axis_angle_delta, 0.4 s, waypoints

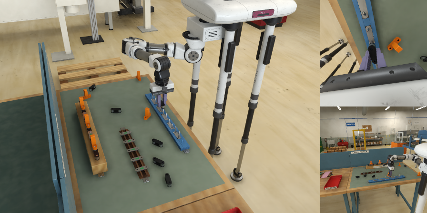R 535 249 934, 0 1 -100, 100 -1 0, 17. Base. Camera 990 1348 1738, -31 -76 -57, -93 37 1

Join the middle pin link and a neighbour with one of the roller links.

position: -0.2 0.1 -0.5; gripper: 0.0
base: 0.0 0.0 0.0
